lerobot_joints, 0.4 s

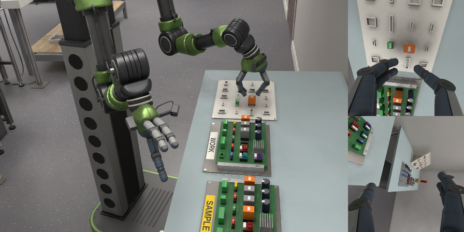R joints 44 6 129 1 -109 -1, 460 -582 258, 67 -62 -41, 30 -28 91, 126, tips 0 -75 146, 12 74 147, -12 74 147. L joints -25 5 110 -22 -84 -146, 500 65 82, -5 -1 -100, 97 22 -5, 32, tips 0 25 145, 12 -24 146, -12 -24 146. Torso joints 693. Base. Camera 767 -1145 787, -37 75 -54, 92 39 -8
{"right_j1.pos": 44.1, "right_j2.pos": 6.2, "right_j3.pos": 128.6, "right_j4.pos": 0.6, "right_j5.pos": -108.8, "right_j6.pos": -0.7, "right_grip.pos": 100, "right_thumb_x.pos": 0.0, "right_thumb_y.pos": -74.9, "right_thumb_z.pos": 145.6, "right_index_x.pos": 11.5, "right_index_y.pos": 73.7, "right_index_z.pos": 146.7, "right_middle_x.pos": -11.5, "right_middle_y.pos": 73.7, "right_middle_z.pos": 146.7, "left_j1.pos": -25.0, "left_j2.pos": 5.0, "left_j3.pos": 110.0, "left_j4.pos": -21.7, "left_j5.pos": -84.3, "left_j6.pos": -146.1, "left_grip.pos": 26, "left_thumb_x.pos": 0.0, "left_thumb_y.pos": 25.1, "left_thumb_z.pos": 145.2, "left_index_x.pos": 11.5, "left_index_y.pos": -24.1, "left_index_z.pos": 146.2, "left_middle_x.pos": -11.5, "left_middle_y.pos": -24.3, "left_middle_z.pos": 146.3, "t1.pos": 693.0, "forward.pos": 0.0, "left.pos": 0.0, "turn_left.pos": 0.0}

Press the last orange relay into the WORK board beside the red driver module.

{"right_j1.pos": 44.0, "right_j2.pos": 6.2, "right_j3.pos": 128.6, "right_j4.pos": 0.6, "right_j5.pos": -108.8, "right_j6.pos": -0.6, "right_grip.pos": 100, "right_thumb_x.pos": 0.0, "right_thumb_y.pos": -74.8, "right_thumb_z.pos": 145.6, "right_index_x.pos": 11.5, "right_index_y.pos": 73.6, "right_index_z.pos": 146.8, "right_middle_x.pos": -11.5, "right_middle_y.pos": 73.6, "right_middle_z.pos": 146.8, "left_j1.pos": -20.8, "left_j2.pos": 1.5, "left_j3.pos": 110.2, "left_j4.pos": -19.9, "left_j5.pos": -79.7, "left_j6.pos": -148.7, "left_grip.pos": 26, "left_thumb_x.pos": 0.0, "left_thumb_y.pos": 25.3, "left_thumb_z.pos": 145.2, "left_index_x.pos": 11.5, "left_index_y.pos": -24.4, "left_index_z.pos": 146.2, "left_middle_x.pos": -11.5, "left_middle_y.pos": -24.2, "left_middle_z.pos": 146.2, "t1.pos": 693.0, "forward.pos": 0.1, "left.pos": -0.2, "turn_left.pos": 0.0}
